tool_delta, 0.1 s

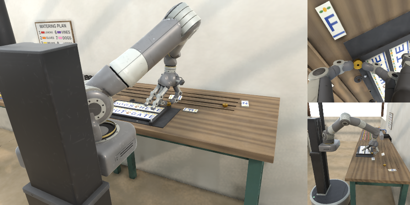R 45 492 1161, -10 99 -7, -81 -13 -57, 20, tips 0 -25 158, 30 120 161, 0 18 159, -30 120 161. Base. Camera 1382, -2 38 92, 100 6 0

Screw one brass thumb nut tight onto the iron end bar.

R500501501500494544485t500511495i500492506m500486493r500492506 B500500500
